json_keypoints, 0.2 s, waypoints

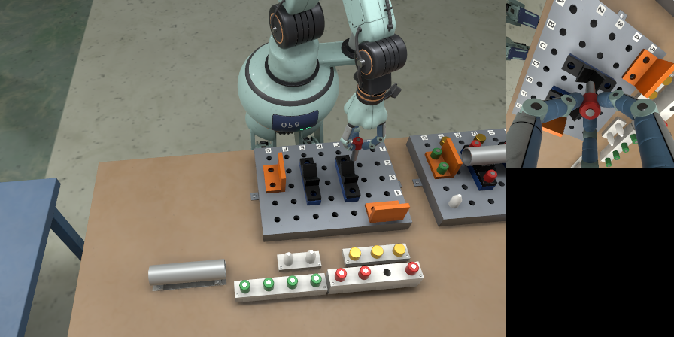R 321 98 199, 2 0 -100, 100 0 2, 19, tips 0 -17 146, 16 9 146, -14 9 146. Base. Camera 921 -195 961, -59 4 -81, 10 99 -3
{"arm": {"points": [318.6, 98.5, 319.3, 301.7, 98.4, 198.9, 340.8, 98.4, 199.8], "thumb": [0.0, -17.5, 145.9], "index": [15.8, 9.5, 145.6], "middle": [-14.4, 8.6, 145.7]}, "base": [0.0, 0.0, 0.000]}

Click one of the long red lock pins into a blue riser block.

{"arm": {"points": [283.6, 95.1, 297.9, 272.9, 94.9, 177.7, 297.3, 94.9, 178.1], "thumb": [0.0, -4.5, 139.9], "index": [0.4, -0.2, 136.7], "middle": [0.9, -0.7, 136.6]}, "base": [-0.2, 0.1, 0.000]}
